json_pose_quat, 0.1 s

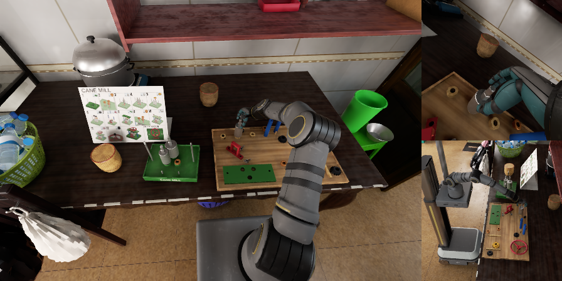R 643 -39 871, 0 26 -97, 100 5 1, 51, tips 13 7 105, 18 71 106, 3 71 106. Base. Camera 15 153 1543, 61 -4 -79, -7 -100 0
{"arm": {"position": [0.643, -0.039, 0.871], "rotation": [0.092, -0.684, -0.718, -0.093], "gripper": 0.051, "thumb": [0.013, 0.007, 0.105], "index": [0.018, 0.071, 0.106], "middle": [0.003, 0.071, 0.106]}, "base": [0.000, 0.000, 0.000]}

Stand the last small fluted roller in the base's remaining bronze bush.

{"arm": {"position": [0.643, -0.039, 0.870], "rotation": [0.092, -0.685, -0.716, -0.094]}}
